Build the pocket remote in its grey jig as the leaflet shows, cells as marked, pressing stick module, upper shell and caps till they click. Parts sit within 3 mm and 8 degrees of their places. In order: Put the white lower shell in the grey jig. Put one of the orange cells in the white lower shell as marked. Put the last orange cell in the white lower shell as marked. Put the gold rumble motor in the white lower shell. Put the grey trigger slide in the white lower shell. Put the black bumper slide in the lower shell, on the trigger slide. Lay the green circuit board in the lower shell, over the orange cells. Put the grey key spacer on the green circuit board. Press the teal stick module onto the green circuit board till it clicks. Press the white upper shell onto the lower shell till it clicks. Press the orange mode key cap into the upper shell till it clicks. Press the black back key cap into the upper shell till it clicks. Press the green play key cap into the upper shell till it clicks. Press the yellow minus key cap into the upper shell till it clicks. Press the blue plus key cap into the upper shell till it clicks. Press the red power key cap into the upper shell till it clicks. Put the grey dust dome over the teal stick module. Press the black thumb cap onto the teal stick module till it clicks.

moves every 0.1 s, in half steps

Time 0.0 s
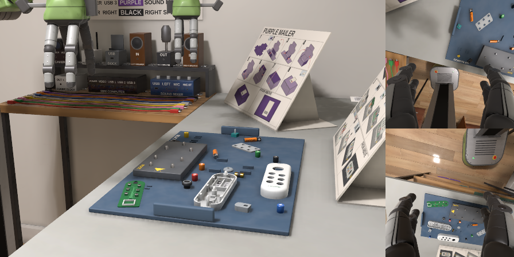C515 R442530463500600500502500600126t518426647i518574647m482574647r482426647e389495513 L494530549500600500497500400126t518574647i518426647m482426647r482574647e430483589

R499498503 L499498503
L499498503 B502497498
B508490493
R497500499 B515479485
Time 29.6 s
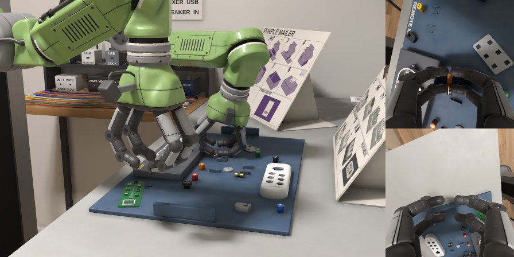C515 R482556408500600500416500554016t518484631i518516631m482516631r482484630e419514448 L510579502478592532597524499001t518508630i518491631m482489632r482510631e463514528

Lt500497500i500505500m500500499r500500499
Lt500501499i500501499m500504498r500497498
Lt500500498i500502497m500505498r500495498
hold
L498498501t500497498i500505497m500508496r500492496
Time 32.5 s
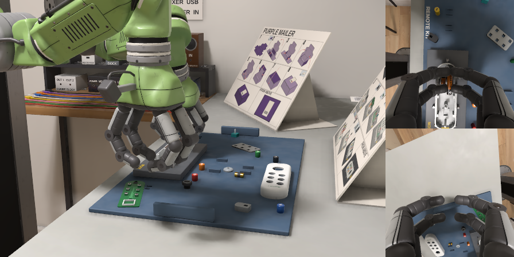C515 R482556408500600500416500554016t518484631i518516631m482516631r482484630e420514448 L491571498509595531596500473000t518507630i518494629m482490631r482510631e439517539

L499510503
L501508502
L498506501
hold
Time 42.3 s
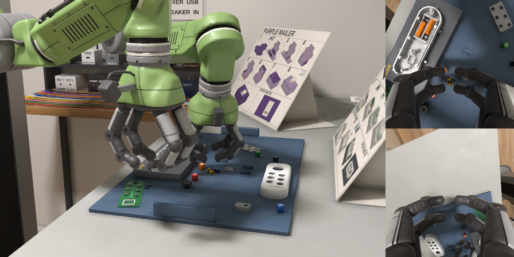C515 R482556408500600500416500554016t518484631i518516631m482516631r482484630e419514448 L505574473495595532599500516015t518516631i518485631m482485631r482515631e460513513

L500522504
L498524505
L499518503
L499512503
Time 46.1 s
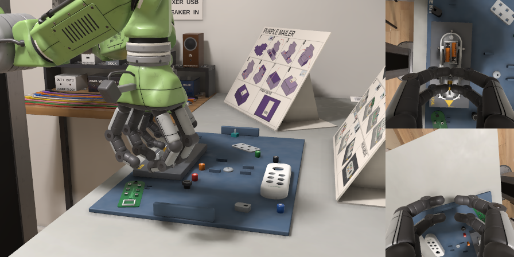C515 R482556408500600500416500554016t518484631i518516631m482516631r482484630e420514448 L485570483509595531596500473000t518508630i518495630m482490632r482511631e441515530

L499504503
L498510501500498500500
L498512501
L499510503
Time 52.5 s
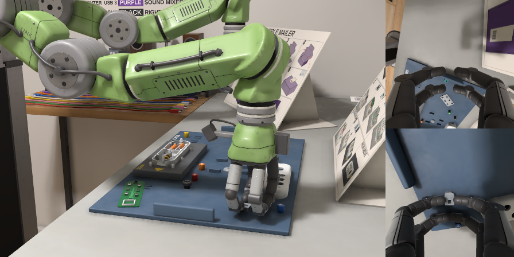C515 R522581425500600500544500590012t518486630i518514630m482506630r482494630e448525447 L525556557500600500599500512013t518515631i518485631m482486630r482515630e450514556

R496488502500498500500t500504499i500494498
R491478509500490500500t500505498i500493497m500495497r500505497
R482468522499478498500t500506497i500492496m500494497r500506497
R463466548500454500500i500491496m500493497r500507497
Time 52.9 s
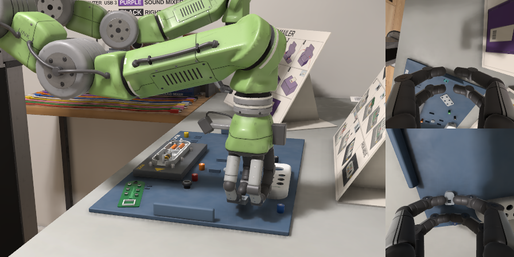C515 R521578427500600500539500592011t518487631i518514631m482506630r482494630e446525448 L525556557500600500599500512013t518515631i518485631m482486630r482514630e450514556

R443468573498430501500t500507496i500490495m500492496r500507496
R435474583498418501500
R434478586501416502500t500508496i500488494m500491495r500509495
R434482586502414504500
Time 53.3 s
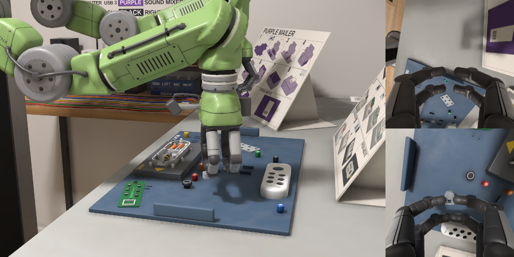C515 R509571442501600499489501599011t518487631i518514631m482506630r482494630e433528456 L525556557500600500599500512013t518515631i518485631m482486630r482515630e450514556

R434484586501412502500
R434488586501414502500
R434490586499416503500
R437494582499418503500
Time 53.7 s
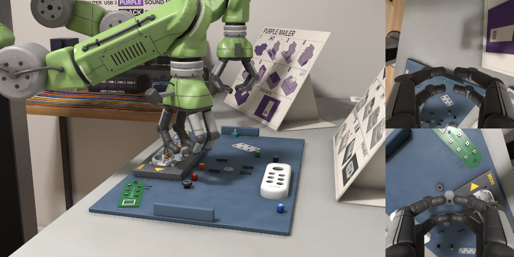C515 R493568463501600499426501568011t518487631i518513631m482506630r482494630e419528461 L525556557500600500599500512013t518515631i518485631m482486630r482514630e450514556

R443498573501426502500
R456504556501444502500
R471508538501462502500
R484508518503478501500
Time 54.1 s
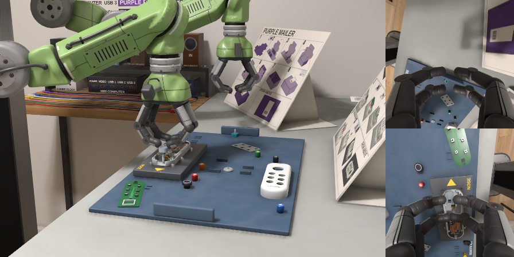C515 R484568474501600499406501533011t518487631i518513631m482506630r482494630e411527463 L525556557500600500599500512013t518515631i518485631m482486630r482514630e451514556

R493504508
R496502502501498502500
hold
hold
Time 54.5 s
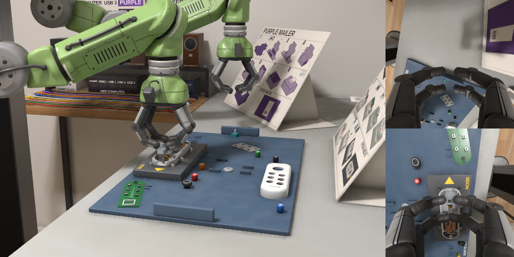C515 R483569476500600500404500527011t518487631i518513631m482506630r482494630e410527463 L525556557500600500599500512013t518515631i518485631m482486630r482515630e451514556

hold
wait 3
R497506499
R497512499500498500500
R497514499
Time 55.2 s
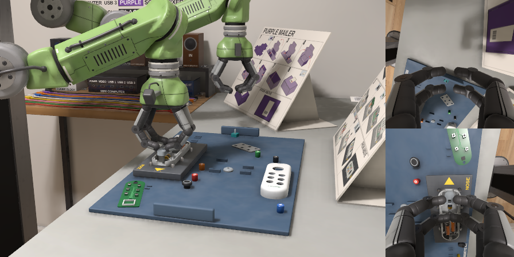C515 R483571476500600500403500526011t518487631i518513631m482506630r482494630e410528463 L525556557500600500599500512013t518515631i518485631m482486630r482515630e451514556

R497514499
R497514499
R497514499
R497510499
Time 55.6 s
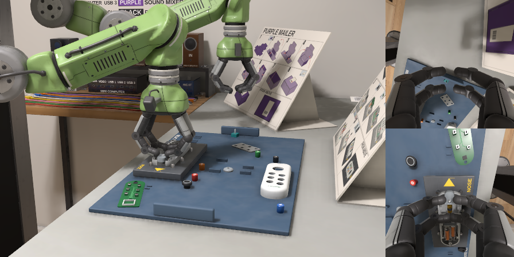C515 R483574476500600500403500526011t518487631i518513631m482506630r482494630e410530463 L525556557500600500599500512013t518515631i518485631m482486630r482515630e451514556

R497506499
R497506499
hold
hold
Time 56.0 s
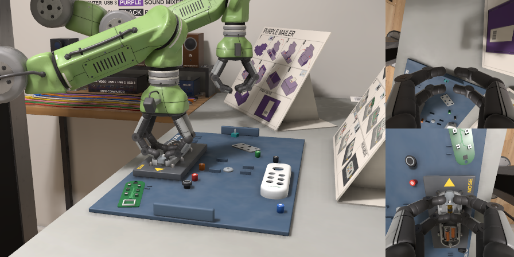C515 R483574476500600500403500526011t518487631i518514631m482506630r482494630e410530463 L525556557500600500599500512013t518515631i518485631m482486630r482515630e451514556

R497502499t500504498i500493497m500495498r500505498 L487500491500494500500t500504500i500496500m500496500r500504500
R497500499t500500501i500499500m500499500r500501500 L471500480500486500500
R497498499t500499500i500501500m500501500r500499500 L450504464500478500500
R497496499t500498500i500502500m500502500r500498500 L431512451500470500500
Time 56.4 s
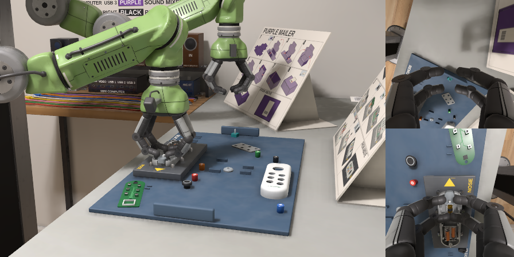C515 R483574476500600500403500526011t518487632i518514631m482507631r482493631e410530463 L519557553500600500598500521020t518518631i518482631m482482630r482518631e445516555

R496490500t500497500i500503500m500502499r500498499 L415524440500462500500
R496480497t500496500i500505500m500508500r500492500 L405536434500456500500
R498472481500502500500t500498499i500502499m500508500 L402544431499456503500
R499468461500506500500t500500499i500500499 L404546432499458503500
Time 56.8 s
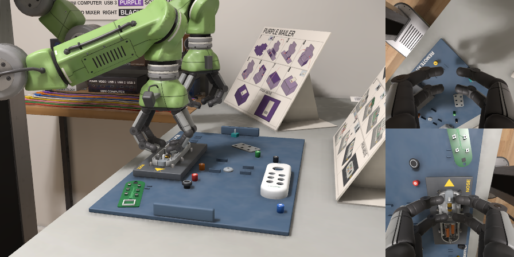C515 R483570474500600500404500527019t518483631i518518631m482513630r482487630e410528463 L500564539501600500587499550021t518518631i518482631m482482630r482518631e428524555

R499466432500508500500r500497500 L415546440498462501500
R498466406500510500500i500499500 L428544450498468501500
R497468393500512500500 L448536465499476503500
R497470389498514501500 L467526476499484503500
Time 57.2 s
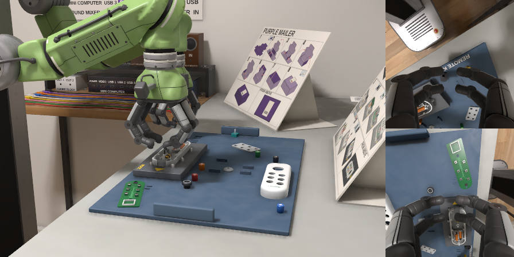C515 R483563456500600501406500534017t518484631i518517631m482516631r482484630e409523460 L485573529501600501572499569021t518518631i518482631m482482630r482518631e417531560

R496474387498514501500 L483516488
R498474386497514499500 L493510494498498501500
R499476388497514499500
R499480388498514501500
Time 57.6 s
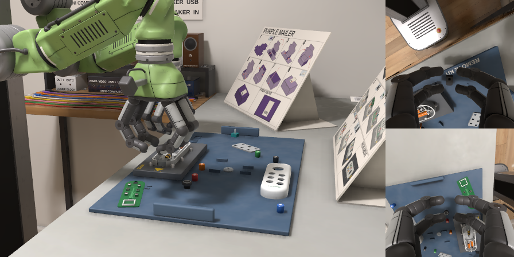C515 R482558432500600501410500543017t518484631i518516631m482516631r482484630e413519456 L483575527500600500570500571021t518518631i518482631m482482630r482518631e416532561

R497484393498512501500e525468468 Le500502500
R496488407497512499500e521472470 Le500504500
R498494430497508499500
R498500453497506499500
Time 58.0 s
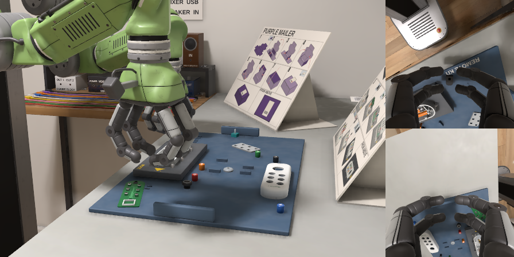C515 R482556413500600501414500550017t518484631i518516631m482516631r482484630e418514449 L483575527500600500570500571021t518518631i518482631m482482630r482518631e416533561

R499500474
R498502490
hold
hold
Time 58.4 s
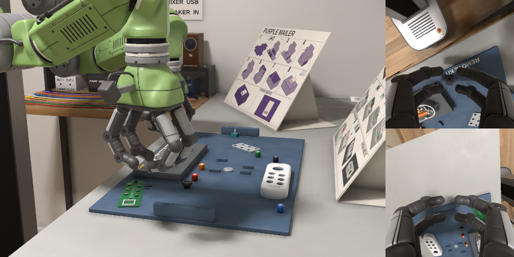C515 R482556408500600500414500552017t518484631i518516631m482516631r482484630e419514448 L483575527500600500570500571021t518518631i518482631m482482630r482518631e416533561

hold
hold
L496512502
L496524502500498500500
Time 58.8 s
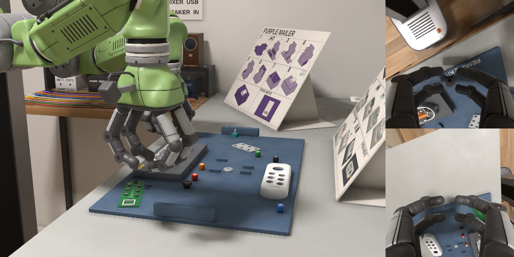C515 R482556408500600500414500552017t518484631i518516631m482516631r482484630e419514448 L483576527500600500570500571021t518518631i518482631m482482630r482518631e416533561

L496524502
L496518502
L498512501
R498500501 L498506501
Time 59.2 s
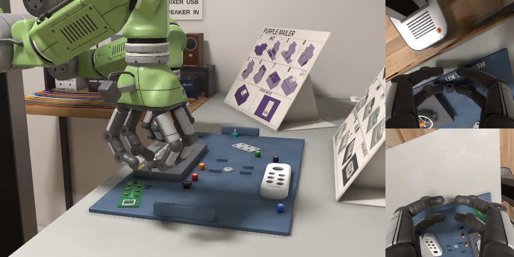C515 R482556408500600500414500552017t518484631i518516631m482516631r482484630e419514448 L482581527500600500569500572021t518518631i518482631m482482630r482518631e415535561

hold
L498500501
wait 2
Rt500497500i500503500m500503500r500497500 L501500502t500496500i500503500m500503500r500497500
Rt500492500i500508500m500509500r500491500 L501502502t500493500i500505500m500505500r500495500
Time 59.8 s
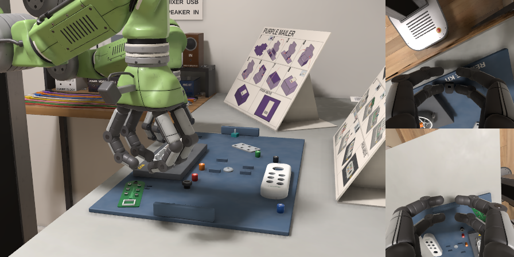C515 R482557408500600500414500552020t518482631i518518631m482517631r482483630e419515448 L483581527500600500569500572017t518516631i518483631m482483630r482517631e415535561

Rt500487501i500513500m500513500r500487500 L498502501i500505500r500495500
Li500505500m500505500r500495500
Ri500506500 Lt500498500i500506500m500501500r500500499
Lt500497500i500505500m500499500r500500499
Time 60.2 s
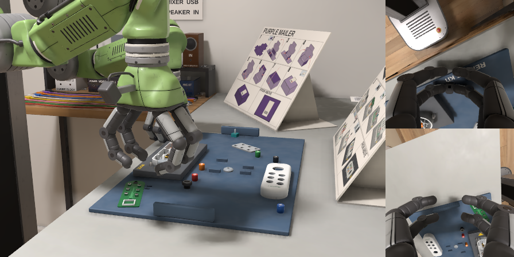C515 R482557408500600500414500552043t518470632i518529631m482528631r482471631e419515448 L482581527500600500569500572007t518511631i518488631m482486631r482515631e415535561

Rt500500499 Lt500497500i500506500
Lt500496500i500506500
Lt500496500
L498498501t500496500m500501500
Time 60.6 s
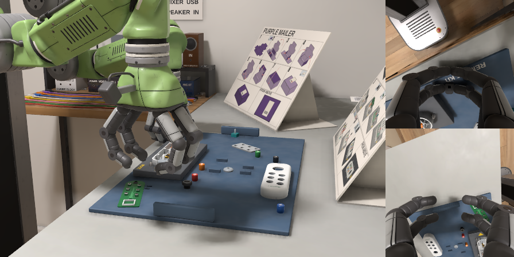C515 R482557408500600500414500552043t518470631i518529631m482529631r482471631e419515448 L482582527500600500569500572000t518507631i518494632m482485631r482515630e415535561

L498494501t500500499i500503498m500503499r500498500
L498488501t500500498i500504497m500504498r500497499
L500474496500504500500t500498498i500505497m500504499r500496499
L500460485500510500500m500503499
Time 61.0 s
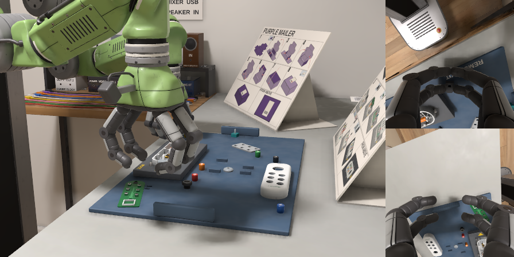C515 R482557408500600500414500552043t518470631i518529631m482529631r482471631e419515448 L482577526500600500571500570000t518508631i518495631m482486631r482514630e416534561

L499448454500528500500t500498499
L499446423500548500500
L500458401500562500500
L500472392500568500500
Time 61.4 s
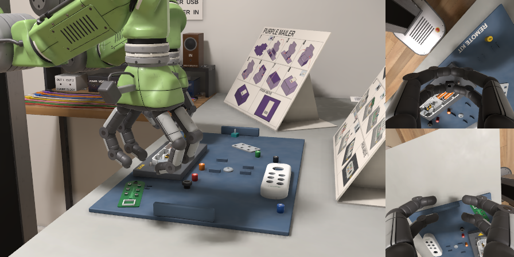C515 R482557408500600500414500552043t518470631i518529631m482529631r482471631e419515448 L483569512500600501589499546000t518508631i518495631m482486631r482514631e425529557

L500482387498570501500i500504498
L501490389498568501500
L500500396497564499500
L500508410497556499500t500499499
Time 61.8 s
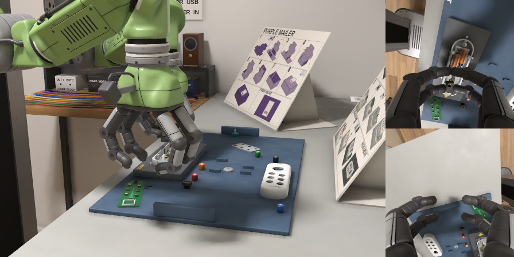C515 R482557408500600500414500552043t518470631i518529631m482529631r482471631e419515448 L483567486500600501600500492000t518508631i518495631m482486631r482514631e436526544

L500512434497542499500i500503498
L500512458497528499500
L500510480496514500500
L499508494497506499500
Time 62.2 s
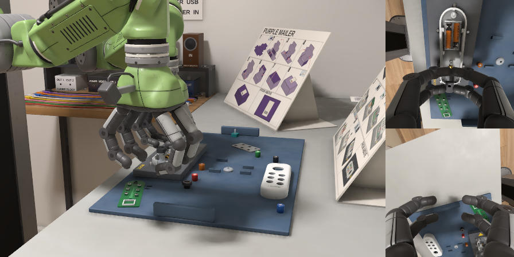C515 R482557408500600500414500552043t518470631i518529631m482529631r482471631e419515448 L483569477500600501597500474000t518508631i518495631m482486631r482514631e439526537

L500504500
R499498503
hold
hold
hold
hold
Lt500499499
hold
Li500502498
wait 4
L500500504
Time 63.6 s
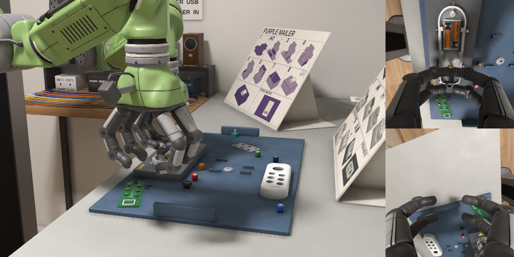C515 R482557408500600500414500552043t518470631i518529631m482529631r482471631e419515448 L483570477501600500596499474000t518508630i518495630m482486631r482514631e439526537

hold
L499498503
hold
hold
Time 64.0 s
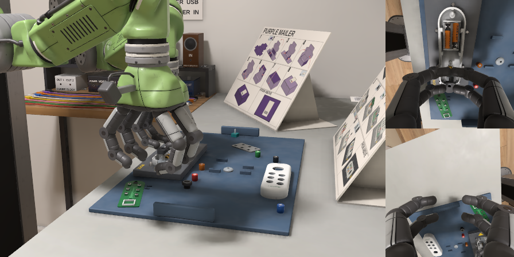C515 R482557408500600500414500552043t518470631i518529631m482529631r482471631e419515448 L483570477501600500596499474000t518508630i518495630m482486631r482514631e439526537

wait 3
L500504500
L500508500500502500500
L500514500
L498518501
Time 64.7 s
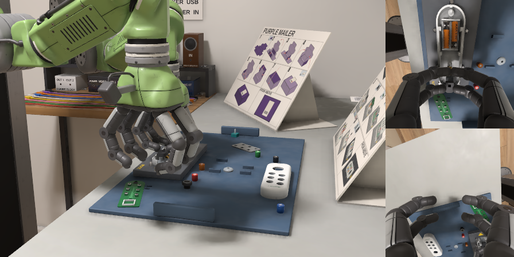C515 R482557408500600500414500552043t518470631i518529631m482529631r482471631e419515448 L484571477501600500596499473000t518508630i518495630m482486631r482514631e439527537

L498514501
L499508503
L499504503
hold
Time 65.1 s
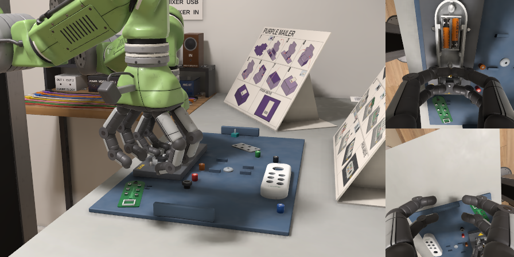C515 R482557408500600500414500552043t518470631i518529631m482529631r482471631e419515448 L484574477501600501596500473000t518508630i518495630m482486631r482514631e439528537

hold
hold
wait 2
R494498516500494500500t500501500i500499500m500499500r500501500 Lt500500499i500501499
R487502535500486500500 L498498501t500504500i500495500m500501499r500499499
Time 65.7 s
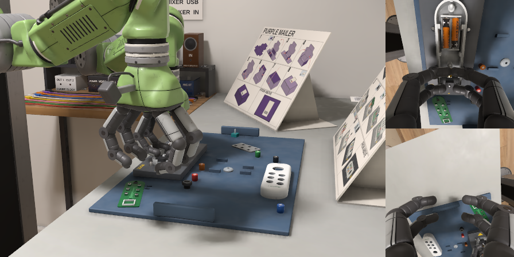C515 R482557408500600500414500551043t518470631i518529631m482529631r482471631e418515448 L484574477501600500596500473000t518508630i518495630m482486631r482514631e439528538

R478514557500476500500t500501500 L499496503t500508501i500489501m500498500r500501500
R473528574500466500500 L499494503t500508501i500488501r500502500
R468542588500460500500 L499488503t500505500m500498500
R465552596501458502500 L500480504t500501500i500497500
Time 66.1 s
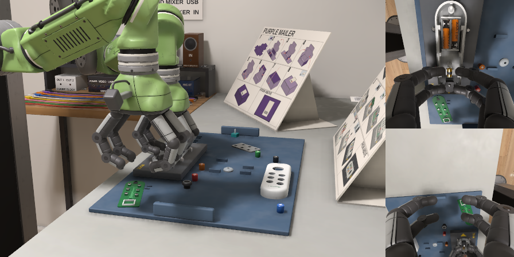C515 R477562424501600500404501529041t518471631i518528631m482528631r482471631e408518456 L484573477501600500596500473017t518517631i518484631m482485631r482515631e439528537

R466554589501460502500 L507474519500498500500
R473550574500466500500 L518472538500496500500
R481540553502476499500 L531472563500494500500t500499500
R486530535502484499500 L542472586500492500500
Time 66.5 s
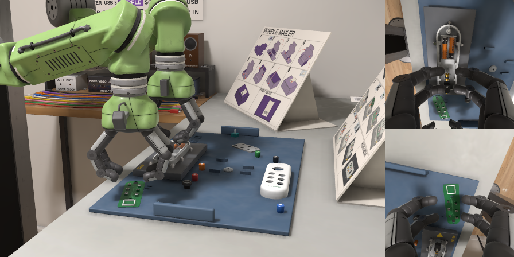C515 R471573440500600499400500504041t518472630i518528631m482528631r482472631e398523461 L488567485501600500597499475017t518516631i518483631m482484631r482516631e439525541

R493518519 L547474595501492502500
R497508508500498500500 L548478599501492502500
R499502503 L548480599502490499500
L548480599502490499500
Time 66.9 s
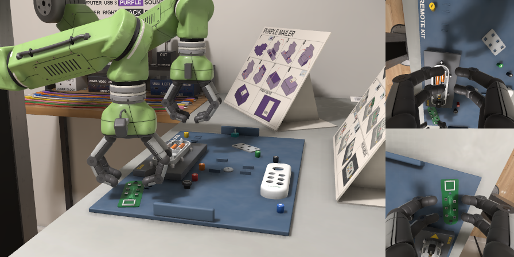C515 R470576442500600500400500500041t518472630i518528631m482528631r482472631e396524461 L497563503500600499598500481016t518516631i518483631m482484631r482516631e438522548

L547482597502492499500
L547484597502492499500
L548484599502490499500
L549484601502490499500
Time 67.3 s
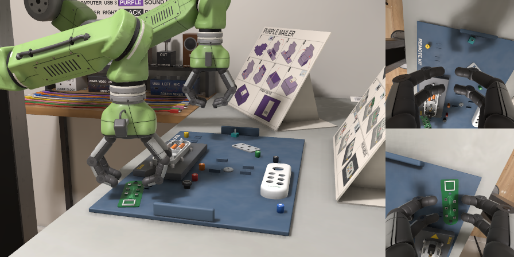C515 R470576442500600500400500500041t518472630i518528631m482528631r482472631e396524461 L507559524500600499599500488016t518516631i518483631m482484631r482516631e440519551

L548486599502492499500
L547488597502492499500
L546492593502492499500
L542494584502492499500
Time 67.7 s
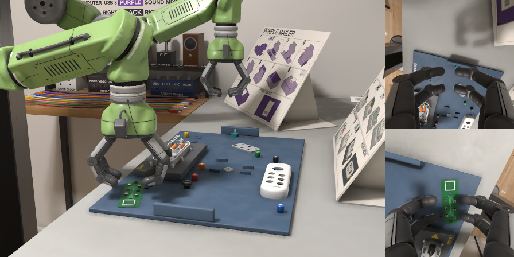C515 R470576442500600500400500500041t518472631i518528631m482528631r482472631e396524461 L518556545500600499600500494016t518516631i518483631m482484631r482516631e446516554

L530498565502494499500
L520500544502496499500
L510502522
L503502507
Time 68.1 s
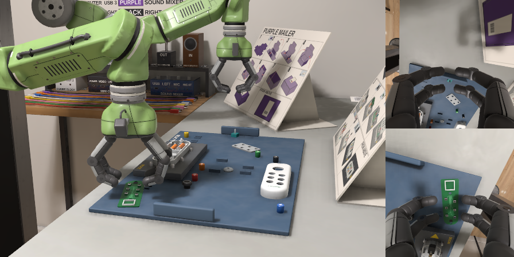C515 R470576442500600500400500500041t518472630i518528631m482528631r482472631e396524461 L524556557499600499600501498016t518516631i518483631m482484631r482516631e451515556

L499502503
hold
R498500501
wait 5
L497498499
hold
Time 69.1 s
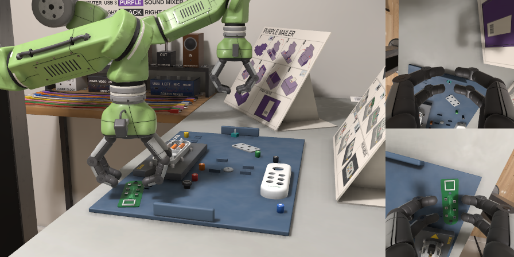C515 R470576442500600500400500500041t518472630i518528631m482528631r482472631e396524461 L524557558500600500600500498016t518516631i518483631m482484631r482516631e451515556

hold
hold
R497512499
R497524499
R497528499
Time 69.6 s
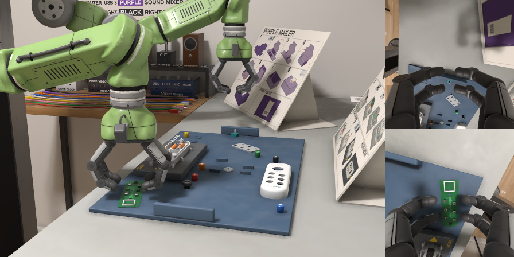C515 R470579442500600500400500500041t518472630i518528631m482528631r482472631e396525461 L524557558500600500600500498016t518516631i518483631m482484631r482516631e451515556

R497524499
R497514499
R497508499
hold
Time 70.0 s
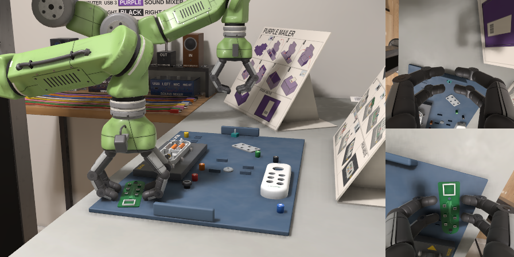C515 R470582442500600500400500500041t518472630i518528631m482528630r482472630e395526462 L524557558500600500600500498016t518516631i518483631m482484631r482516631e451515556

hold
hold
Rt500505500i500495500m500495500r500505500 Lt500506500i500495500m500494500r500506500
R500502500t500510500 Lt500512501i500490500m500489500r500512500
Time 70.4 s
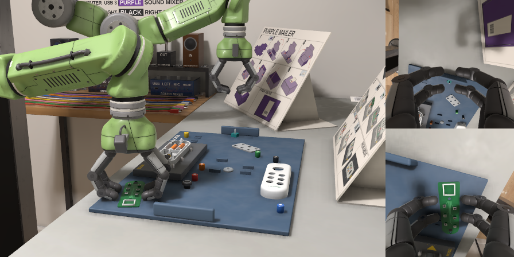C515 R470582442500600500400500500039t518473631i518528630m482528630r482472630e396526462 L524557558500600499600500498019t518517631i518483631m482483631r482517631e451515556

Rt500504500i500495500r500505500 Lt500511501i500489500m500489500r500511500
R498500501t500501500i500495500m500495500r500505500 Li500493500
Rt500496500i500500501m500500501r500505500 Lt500502500
Rt500498500i500499500m500499500r500501500 Lt500500499
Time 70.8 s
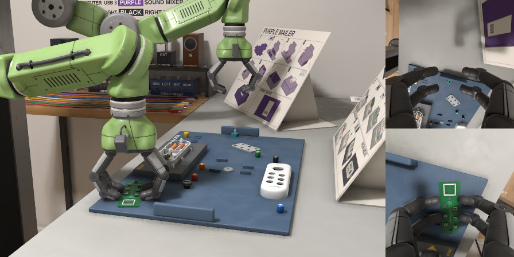C515 R470582442500600500400500500032t518476631i518524631m482524631r482477631e396526462 L524557558500600500600500498040t518528632i518472631m482473631r482527631e451515556

Rt500500499i500496498m500496498r500504498 Lt500500499
Rt500504498i500492497m500492497r500507497
Rt500504498i500492497m500491497r500508497
Ri500492497
hold
Rr500508496
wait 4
R500498500
